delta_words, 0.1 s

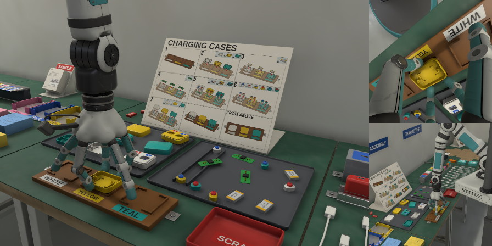R -165 337 589, -1 100 -2, 49 2 87, 58, tips 0 -37 147, 102 -33 138, 22 31 147, -22 29 147, -102 -33 138. Base. Camera 370, 1 35 94, 100 -2 0

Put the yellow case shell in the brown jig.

R right 0 tipaway 0 open 6t500497500i500500500m502502500r498504500l500500500 B500500500
